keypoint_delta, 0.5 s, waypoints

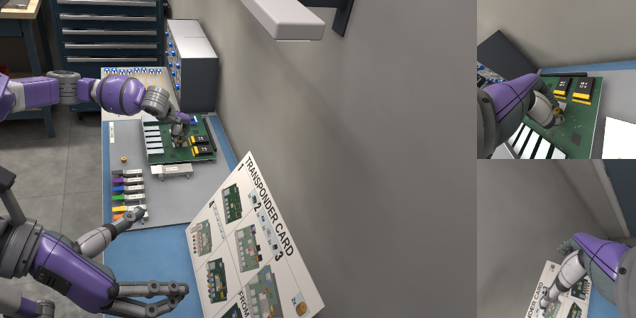R -60 401 308, 72 27 64, 57 30 -76, 96, tips 15 -12 123, 21 106 124, 4 106 125, -13 107 122. L -110 760 1044, 1 100 -1, -48 0 -88, 9, tips 15 -30 125, 15 -64 126, 6 -43 73, -10 -41 65. Base. Camera 815, 7 61 79, 99 -11 0

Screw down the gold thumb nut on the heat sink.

R499499499501501501501501501 L501500499502500505494500499t500498499i500503499m500500502r500500500 B500500500
